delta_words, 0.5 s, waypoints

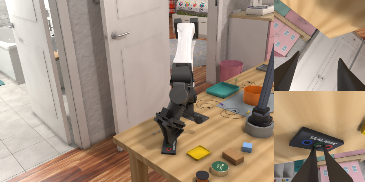R 76 601 880, -45 83 -34, 61 0 -80, 16. L 430 518 532, -67 54 -50, 73 39 -56, 75. Camera 623, -3 40 91, 100 7 0

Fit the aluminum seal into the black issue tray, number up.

R right 1 up 13 away 3 tipaway 0 L right 0
